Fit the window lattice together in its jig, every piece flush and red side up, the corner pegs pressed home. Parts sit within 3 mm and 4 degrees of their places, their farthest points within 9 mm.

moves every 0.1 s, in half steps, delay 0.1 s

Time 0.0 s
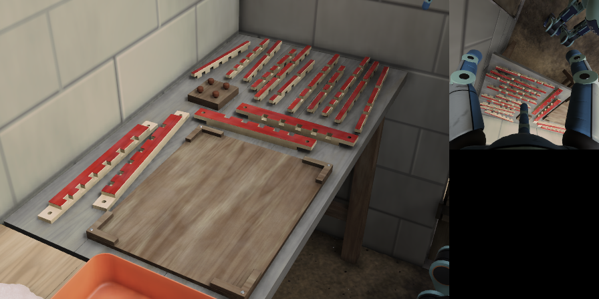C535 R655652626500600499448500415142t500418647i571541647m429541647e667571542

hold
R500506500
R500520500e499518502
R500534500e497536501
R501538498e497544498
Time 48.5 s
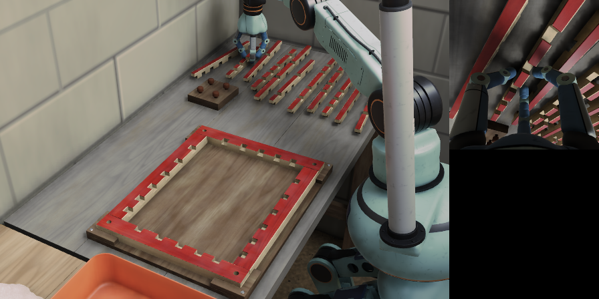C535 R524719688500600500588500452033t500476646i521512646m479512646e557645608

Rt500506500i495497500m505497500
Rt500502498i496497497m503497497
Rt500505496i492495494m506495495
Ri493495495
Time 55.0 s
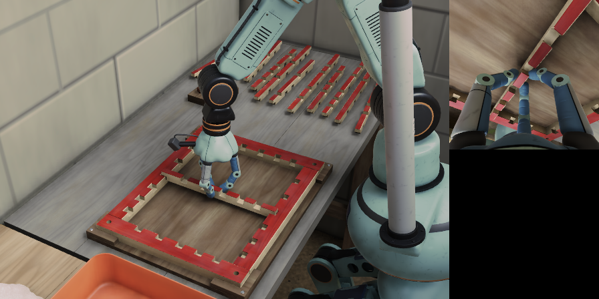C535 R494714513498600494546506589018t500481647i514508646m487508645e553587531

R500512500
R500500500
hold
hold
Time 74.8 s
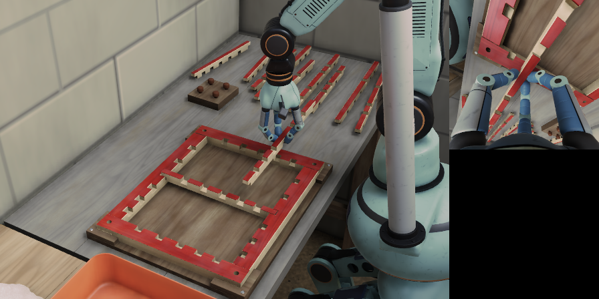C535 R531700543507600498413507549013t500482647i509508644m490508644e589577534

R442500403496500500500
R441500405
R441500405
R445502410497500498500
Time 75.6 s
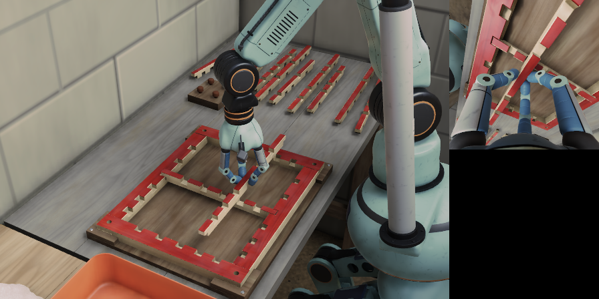C535 R509702506509600497413509549013t500482647i509508644m490508644e565582531

R494514494
R500508500
R500506500i499494498m500495499
hold
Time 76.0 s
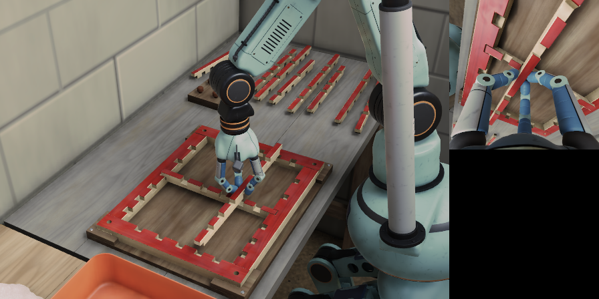C535 R508706504508600496413509549013t500482647i509508644m490508644e561583530

hold
hold
hold
R499504502
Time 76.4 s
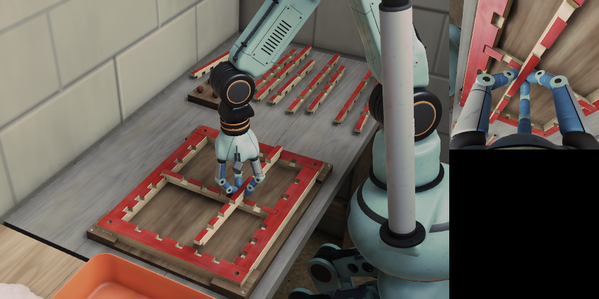C535 R508706504508600496413509549013t500481647i509508644m490508644e561583530

R499508502501500498500
R500512500
R498512499
R500510500502500501500
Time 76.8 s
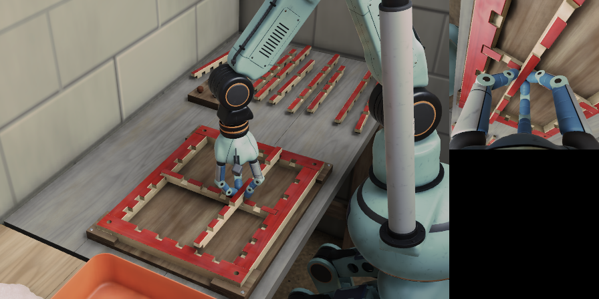C535 R508708504509600497413509549013t500481647i509508644m490508644e559584529

R500510500
R500512500
R500512500
R500510500
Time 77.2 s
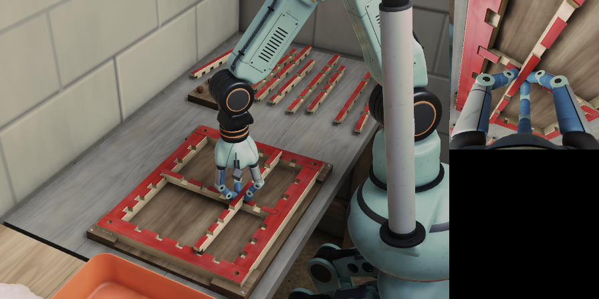C535 R507711504508600497413509549013t500481647i509508644m490508644e558585529

R500508500
hold
R500500500
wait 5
Rt500505498i499496499m500497500
Rt500502500i500499500m500499500
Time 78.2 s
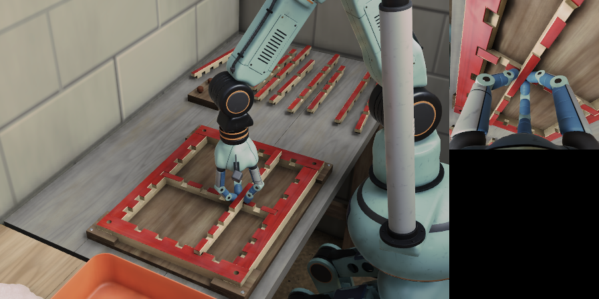C535 R507712504508600497413509549014t500481647i509508644m490508645e557585529

Rt500499500i501501500m499501500
Rt500497500i503502500m497502500
Rt500495499i506502500m494502500
Rt500495499i509503501m491503501
Ri508502502m493502502
Rm495501502
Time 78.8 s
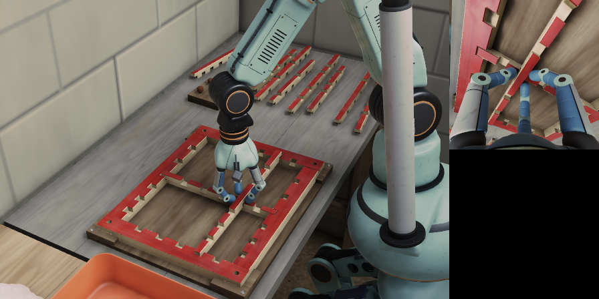C535 R508712504508600497413509549026t500476646i516511645m484511645e557585529

Rt500501500i503500501
R500496500i502500501
R499490502m499500500
R500484500
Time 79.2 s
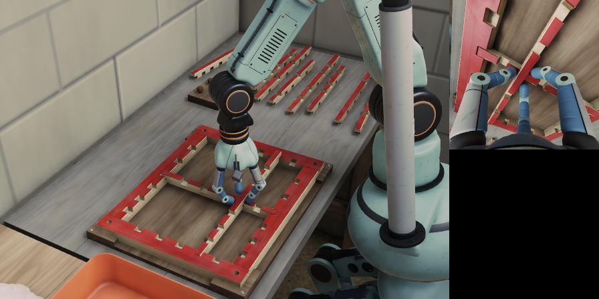C535 R507711504508600497413509549031t500476646i520512646m480511646e557585529

R503482499501500503500
R509484496500500504500
R517488491500500504500
R519494490501500503500
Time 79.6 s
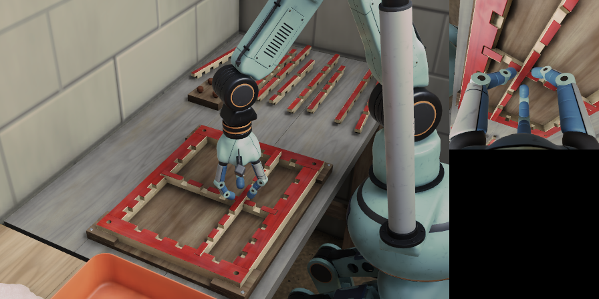C535 R509708504506600497413507549031t500476646i520512647m480512646e561583529

R515498490501500503500
R508502493
hold
R500502500
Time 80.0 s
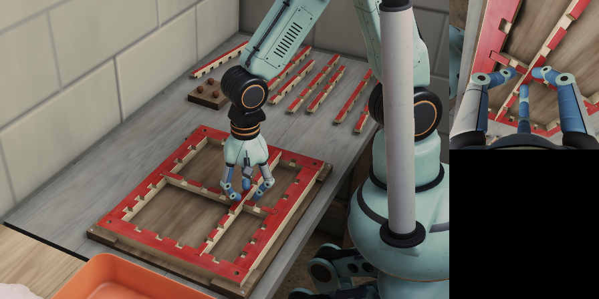C535 R511707502505600498413505549031t500476646i520512647m480512646e563582530

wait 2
R500502500
R500510500
R502518501
R502520501
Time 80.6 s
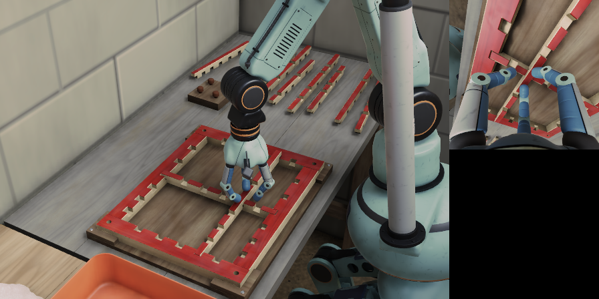C535 R511708502505600498413505549031t500476646i520512647m480512646e563582529

R500516500
R500512500
R500512500
R500512500m500501501
